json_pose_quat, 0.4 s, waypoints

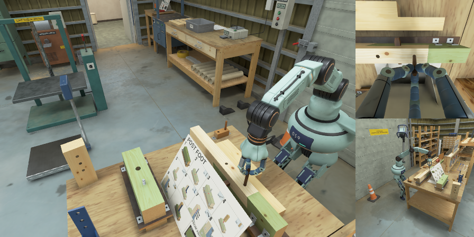R 619 183 225, 1 2 -100, 49 87 2, 6, tips 0 -11 146, 9 5 146, -11 6 146. Base. Camera 1062 554 845, -32 -75 -58, -91 41 -2
{"arm": {"position": [0.619, 0.183, 0.225], "rotation": [0.002, 0.253, 0.967, 0.011], "gripper": 0.006, "thumb": [0.000, -0.011, 0.146], "index": [0.009, 0.005, 0.146], "middle": [-0.011, 0.006, 0.146]}, "base": [0.000, 0.000, 0.000]}

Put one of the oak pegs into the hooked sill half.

{"arm": {"position": [0.619, 0.183, 0.209], "gripper": 0.000, "thumb": [0.000, 0.004, 0.137], "index": [-0.011, -0.005, 0.132], "middle": [0.009, -0.004, 0.133]}}
